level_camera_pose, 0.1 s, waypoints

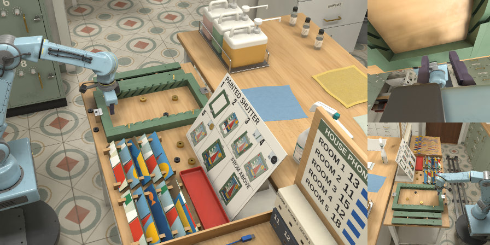R -271 1058 1267, 0 100 0, 32 0 -95, 37. Base. Camera 1968, 1 67 74, 100 -2 0
R432765567500600500532500405037 B500500500

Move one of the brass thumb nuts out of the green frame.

R437764572500600500533500406037
